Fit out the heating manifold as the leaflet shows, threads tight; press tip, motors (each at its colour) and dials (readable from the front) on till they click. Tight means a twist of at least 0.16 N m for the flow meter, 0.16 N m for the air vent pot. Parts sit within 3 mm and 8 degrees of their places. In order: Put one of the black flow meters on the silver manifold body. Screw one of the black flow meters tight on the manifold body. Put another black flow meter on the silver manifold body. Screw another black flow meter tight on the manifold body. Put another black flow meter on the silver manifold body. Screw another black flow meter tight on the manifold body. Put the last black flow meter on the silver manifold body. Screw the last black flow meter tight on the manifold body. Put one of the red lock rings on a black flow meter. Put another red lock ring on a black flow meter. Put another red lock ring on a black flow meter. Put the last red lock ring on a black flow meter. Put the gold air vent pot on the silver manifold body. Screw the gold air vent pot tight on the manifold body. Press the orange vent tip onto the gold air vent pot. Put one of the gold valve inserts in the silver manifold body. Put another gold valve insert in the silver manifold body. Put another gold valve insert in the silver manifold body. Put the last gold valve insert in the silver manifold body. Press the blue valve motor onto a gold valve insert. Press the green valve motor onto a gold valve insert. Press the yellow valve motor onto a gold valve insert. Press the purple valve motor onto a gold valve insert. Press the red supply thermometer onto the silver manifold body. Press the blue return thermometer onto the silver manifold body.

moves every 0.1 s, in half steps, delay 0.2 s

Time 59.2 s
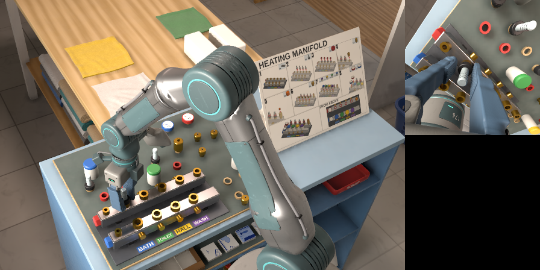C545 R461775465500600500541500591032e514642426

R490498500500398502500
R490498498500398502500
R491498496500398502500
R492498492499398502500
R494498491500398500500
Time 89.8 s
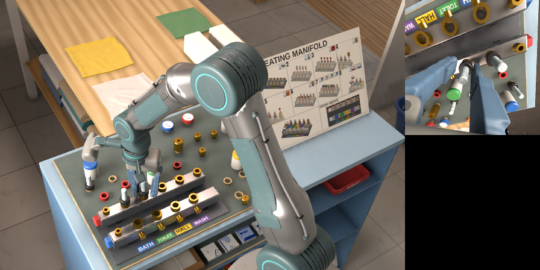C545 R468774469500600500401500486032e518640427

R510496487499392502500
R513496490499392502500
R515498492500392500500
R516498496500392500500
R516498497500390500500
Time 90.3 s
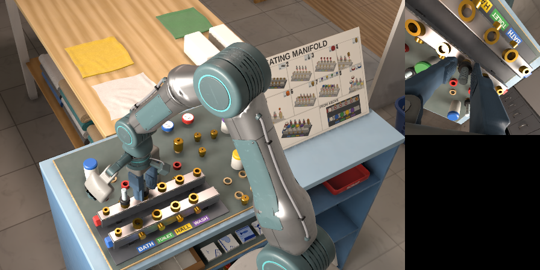C545 R470774465499600500461500408032e520639425

R516498500500390500500
R516498504500392500500
R515498505500392500500
R514498508500392500500
R512496511500392500500
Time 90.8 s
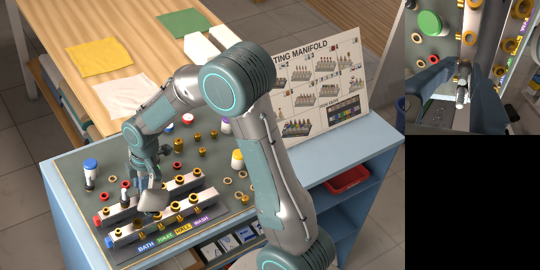C545 R473774466499600500559500420032e522638425

R508496511500392500500
R506498513500390500500
R503498514500390500500
R500498512502396500500
R498498508502416500500
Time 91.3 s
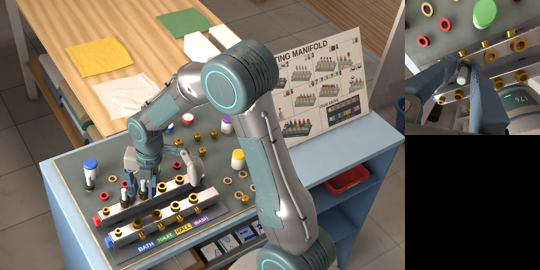C545 R475774469500600499599500510032e522639427

R496498505500442500486
R499498502500470500500
R500498500
hold
hold
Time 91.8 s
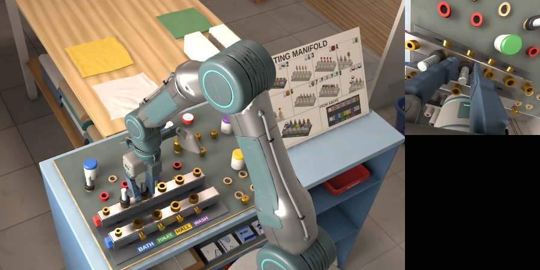C545 R474774471500600500578500563026e521639427

hold
R507498495500548503500
R506498489502594501500
R505496487500610500500
R503496486498610499500
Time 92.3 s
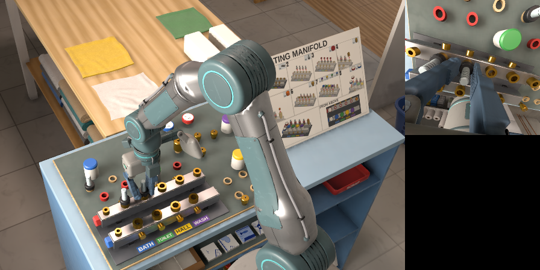C545 R474774470500600501594500533025e522639427

R501496488498608500500
R499496488498608500500
R497496490500608500500
R495496491500610500500
R494496492498610501500
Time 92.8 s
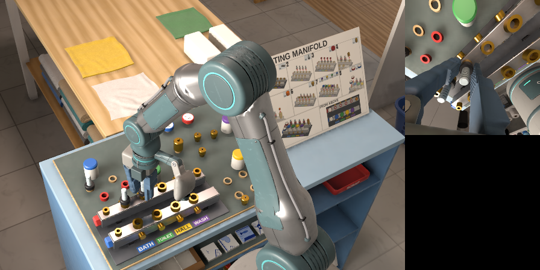C545 R474774466500600501577500436025e521638425

R492496497499608502500
R492496498500608500500
R492496500500610500500
R492496504500610500500
R493496505500608502500
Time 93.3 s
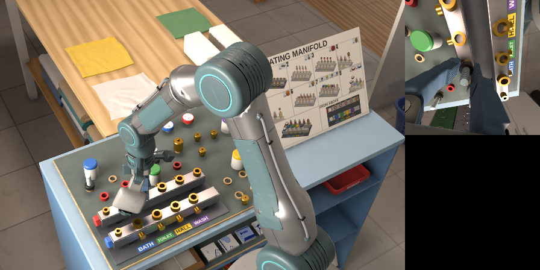C545 R470774466501600500484500401025e520639425

R495496509501608502500
R497498509502610499500
R499498510501610499500
R502496511503608499500
R504498512503608499500
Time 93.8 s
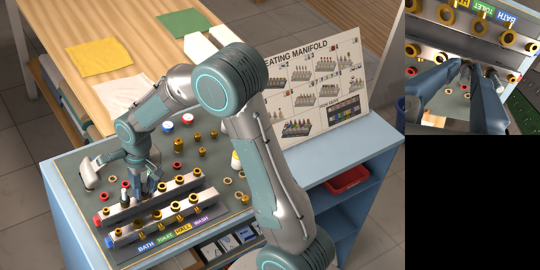C545 R468774468500600499407500464025e518640427

R506498511502608498500
R509498512502608498500
R511498510501608498500
R513498507501608497500
R515498506500608497500
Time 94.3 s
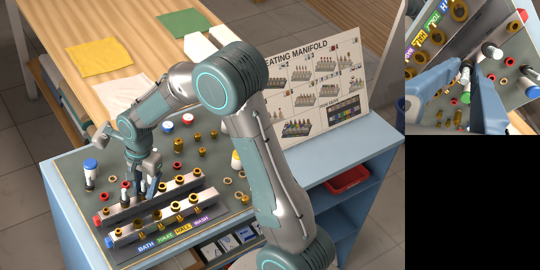C545 R469774471499600500421499561025e519640428

R516498503500608497500
R515498501499608497500
R517498499499610498500
R516498495498606498500
R514496496497584496500
